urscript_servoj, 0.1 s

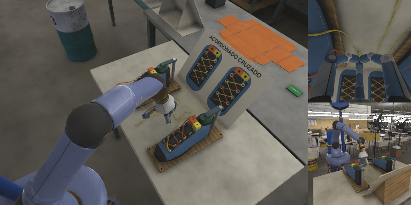R joints 7 35 33 94 -35 45 -23, 600 140 87, 28 -1 -96, 42 90 11, 0, tips 0 -9 132, 7 4 133, -6 3 131. Torso joints 453. Base. Camera 279 -277 856, 31 53 -79, 86 -50 0
servoj([0.1202, 0.6069, 0.5779, 1.6420, -0.6111, 0.7840, -0.3944])
rq_move(255)
set_thumb([0.000, -0.009, 0.132])
set_index([0.007, 0.004, 0.133])
set_middle([-0.006, 0.003, 0.131])
set_torso([0.453])
set_base([0.000, 0.000, 0.0000])

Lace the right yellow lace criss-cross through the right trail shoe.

servoj([0.0759, 0.5815, 0.5231, 1.8214, -0.6689, 0.6363, -0.2741])
set_thumb([0.000, -0.003, 0.128])
set_index([0.002, -0.001, 0.128])
set_middle([-0.001, 0.000, 0.127])
set_base([0.000, 0.000, 0.0003])
